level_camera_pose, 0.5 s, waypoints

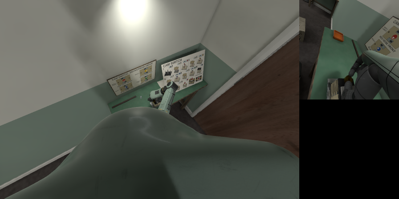R 45 892 434, -3 100 0, -100 -3 4, 8, tips 23 37 128, 24 74 131, 8 54 76, -13 52 67. Camera 965, 0 89 45, 100 0 0
R511723358497600500400497504008t500500500i500500500m500500500r500500500

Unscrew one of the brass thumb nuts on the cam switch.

R512723358497600501406497533011t500497500i500501500m500499501
